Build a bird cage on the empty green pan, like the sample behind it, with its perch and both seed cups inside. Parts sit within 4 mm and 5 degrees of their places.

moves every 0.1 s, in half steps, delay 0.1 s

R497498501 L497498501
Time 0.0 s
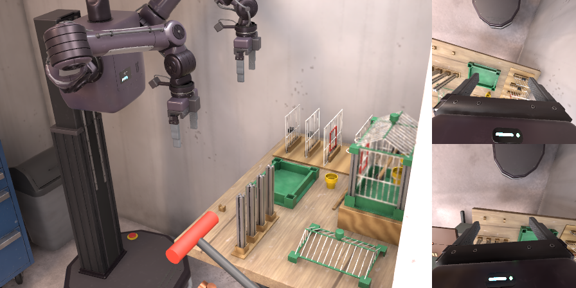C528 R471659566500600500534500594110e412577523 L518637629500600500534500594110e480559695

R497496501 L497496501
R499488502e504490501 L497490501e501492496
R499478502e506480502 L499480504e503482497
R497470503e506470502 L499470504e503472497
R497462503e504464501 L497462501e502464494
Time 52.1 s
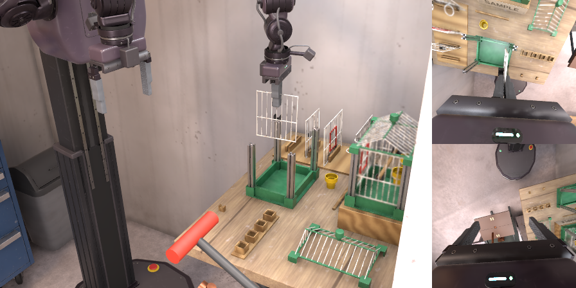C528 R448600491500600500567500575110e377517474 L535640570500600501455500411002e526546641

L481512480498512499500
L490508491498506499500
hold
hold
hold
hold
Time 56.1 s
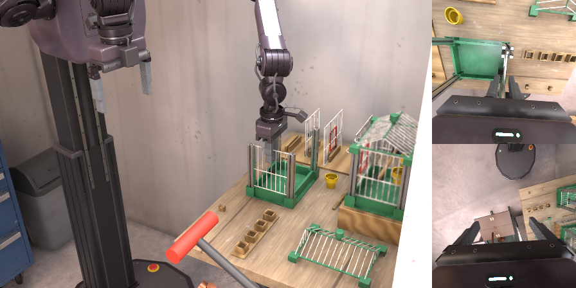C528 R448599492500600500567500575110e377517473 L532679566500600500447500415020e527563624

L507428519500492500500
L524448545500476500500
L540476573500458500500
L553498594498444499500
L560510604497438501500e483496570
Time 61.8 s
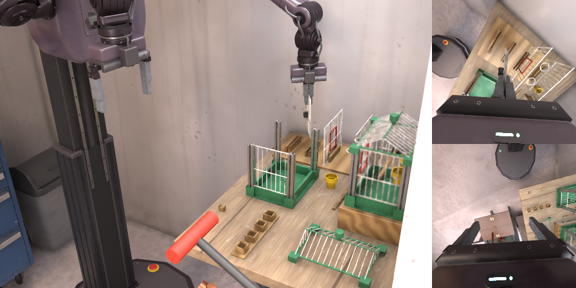C528 R448599492500600500567500574110e377517473 L568662629504600500600496505002e513557668

L472422454499408504500
L472432449499414504500
L468444440497428503500e517490480
L466462439497450501500e517490480
L468480446499470502500
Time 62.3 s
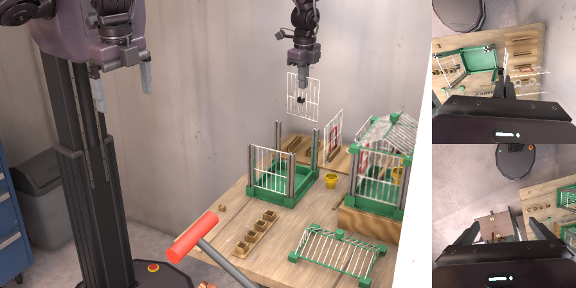C528 R448599492500600500567500575110e377517473 L561643614501600501565499576002e514554667

L476498463499484502500
L482506478
L488506490498498499500
hold
hold
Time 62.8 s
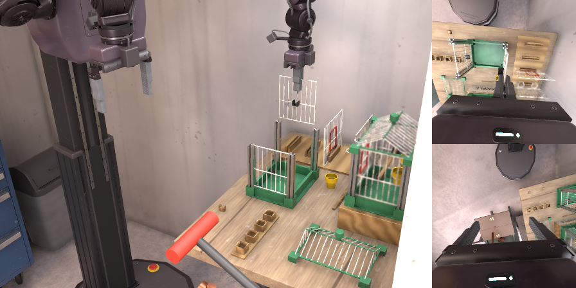C528 R448599492500600500567500575110e377517473 L555642604500600500553500585002e516554664

hold
hold
hold
hold
hold
L498502499
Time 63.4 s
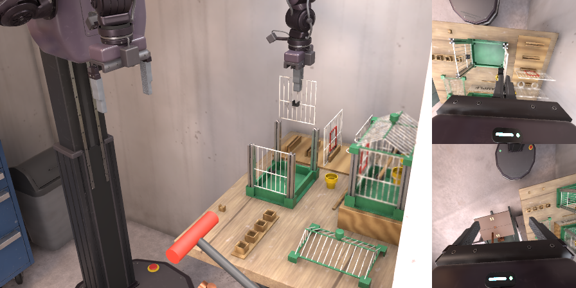C528 R448599492500600500567500575110e377517473 L556642604500600500553500585002e516554664

L499506497
L499512497
L496516499
L496520501
L496522501
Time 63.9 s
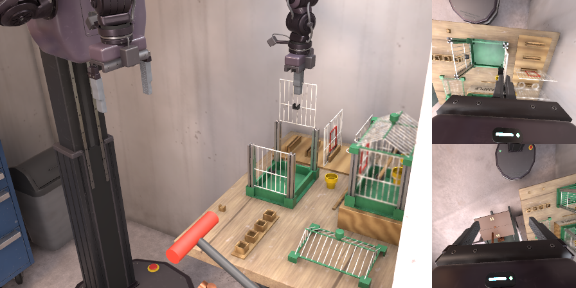C528 R448599492500600500567500575110e377517473 L556644604500600500553500585002e517554663

L496524501
L498528499
L498540499
L498554499
L498572499501500498500
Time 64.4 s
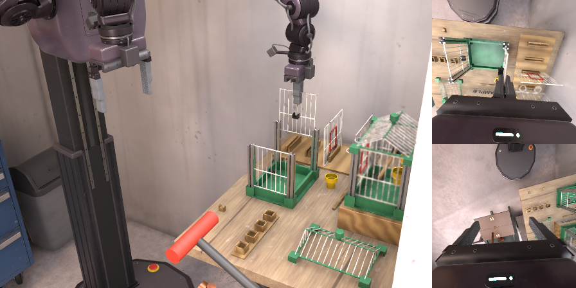C528 R448599492500600500567500575110e377517473 L556654604500600500553500585002e518556661

L496584501e517520465
L496582501
L498570499
L496550501
L496532501
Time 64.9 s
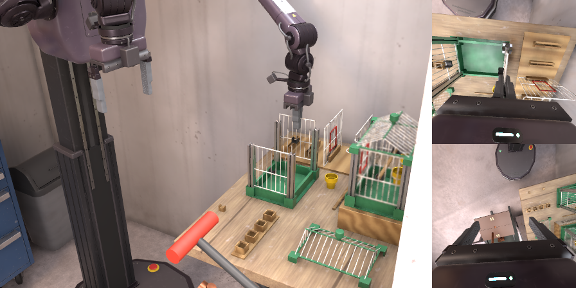C528 R448599492500600500567500575110e377517474 L556676604500600500553500585002e521562654

L497518501
L496508501
hold
L496500499
hold
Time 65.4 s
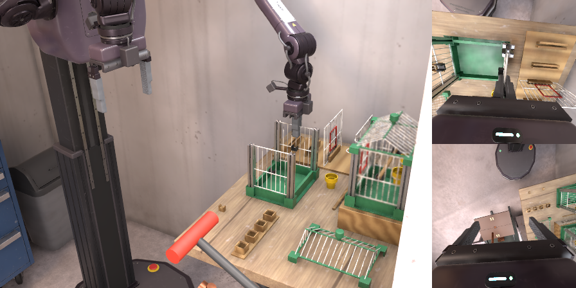C528 R448599492500600500567500575110e377517474 L556681604500600500553499585002e522565652

hold
L497498501500500500518
L497496501
hold
hold
hold
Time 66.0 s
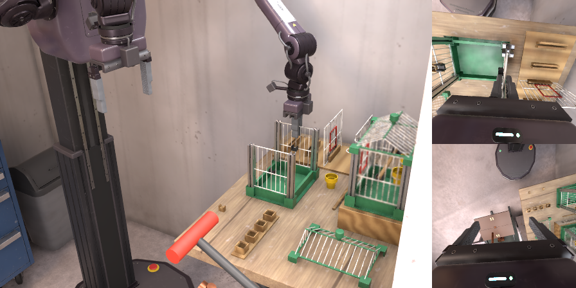C528 R448599492500600500567500575110e377517474 L556681604500600501553499585016e522565652

hold
hold
L498478499
L498458499500500500506
L499438502500504500500
L506428508500512500500
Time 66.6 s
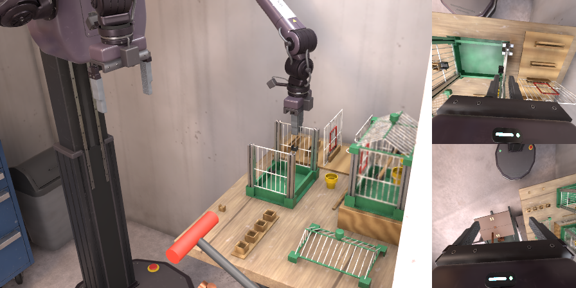C528 R448599492500600500567500575110e377517474 L556676604500600501553499585020e521563654

L523442520500534500500
L541468531500556500500
L553494539503572499500
L560508544503582499500e511496478
L560518542501586498500e513496473
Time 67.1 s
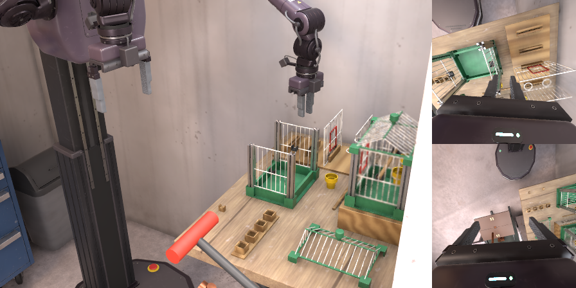C528 R447599492500600500567500575110e377517474 L565665611501600501582499557026e520559658

L558522543499586496500
L558520543499586496500
L556516542501584496500
L548512534501574496500
L540510527499562496500
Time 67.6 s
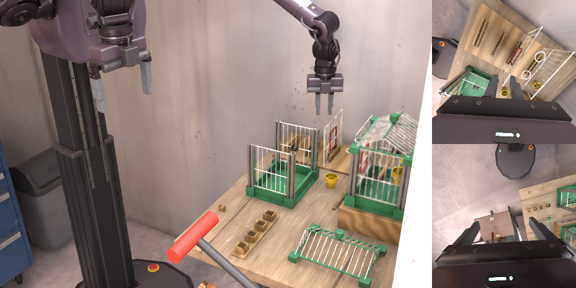C528 R448599492500600500567500575110e377517473 L580670622503600499599497488026e523560651

L526512516499542497500
L514514510501524498500
L505508506
L497500501500504500500
hold
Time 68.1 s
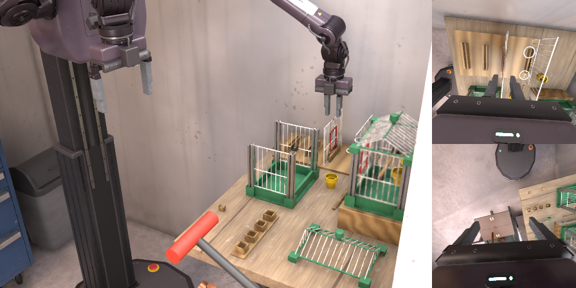C528 R448599492500600500567500575110e376517473 L589675627504600498585495447026e524563645

hold
L496498501
hold
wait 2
L496506501501498498500
L496516501
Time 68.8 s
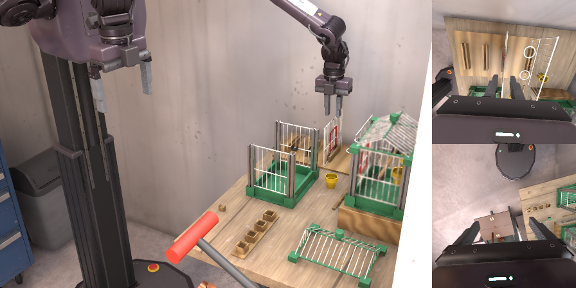C528 R448599492500600500567500575110e377517473 L589675627504600497585495447026e524563644

L498526499
L498534499
L499538497
L498536499501500498474
L496528499
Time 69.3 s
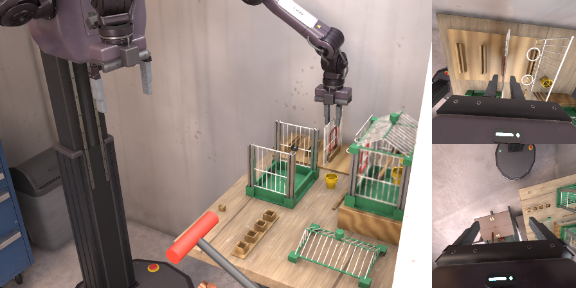C528 R448599492500600500567500575110e377517473 L590684627504600498585495447026e525569640

L496516499
L496506499
L496498501500500500500
hold
hold
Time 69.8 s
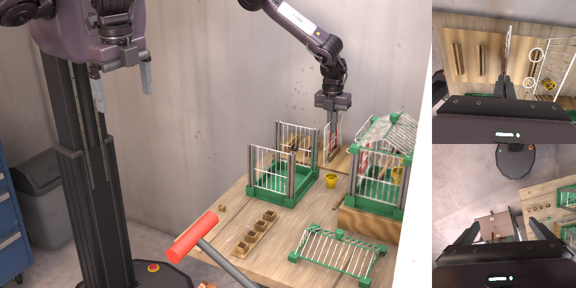C528 R447599492500600500567500575110e376517473 L590688627505600498585495447002e524573637

hold
hold
L496478501
L493454502
L485424500
L474400496
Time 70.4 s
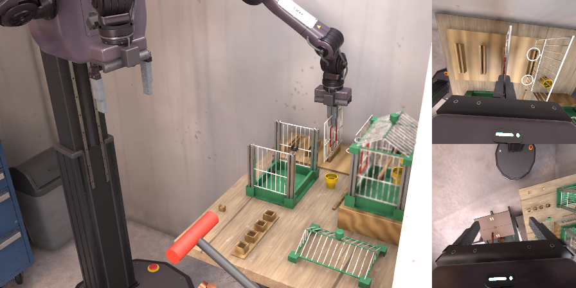C528 R448599492500600500567500575110e377517473 L589682627505600498585495447002e524569641

L459386491
L447382490501500503500
L445380489
L445384487501500504500
L435402472501500504500
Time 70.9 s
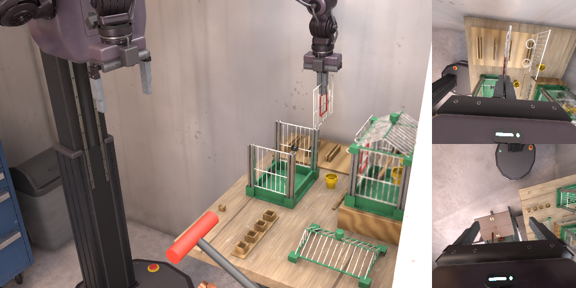C528 R447599492500600500567500575110e376517473 L578651625504600498585495447002e518554662

L423424451503500505500
L411456435e496490505
Re506496502 L402484424501500503500e504490493
L396500422
L397502426501500503500
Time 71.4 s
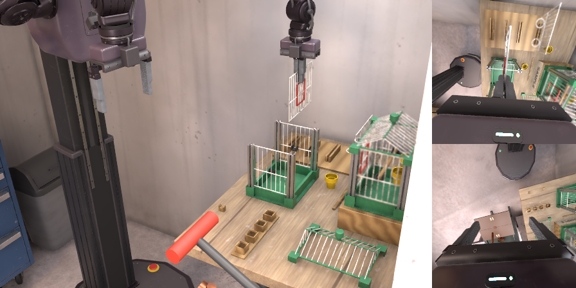C528 R448600492500600500567500574110e377517473 L555638609502600500585498447002e514550668

L404504439
L415504449
L429506459
L445508468
L460514479499500502500
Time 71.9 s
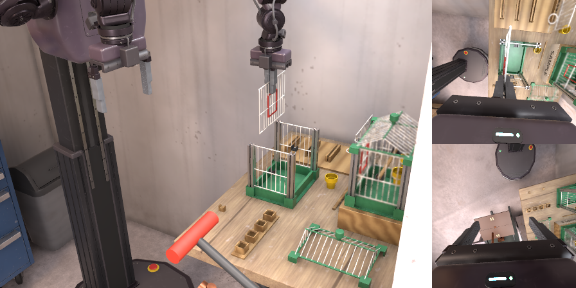C528 R448599492500600500567500575110e377517474 L533639594501600501585499447002e517550663

L476516489e509496484
L487510494e507494490
hold
hold
hold
hold
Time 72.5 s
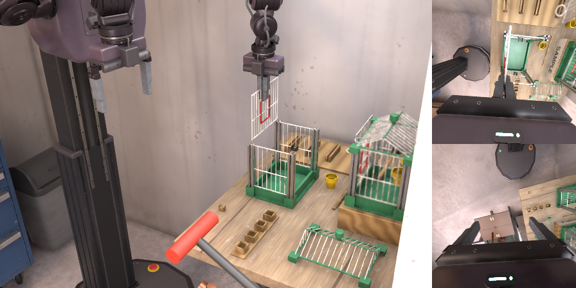C528 R448599492500600500567500575110e377516474 L528642592500600500585500447002e518550660

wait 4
L497498501
hold
hold
L499502502
L499506502500502500500
L497512501
L496516501
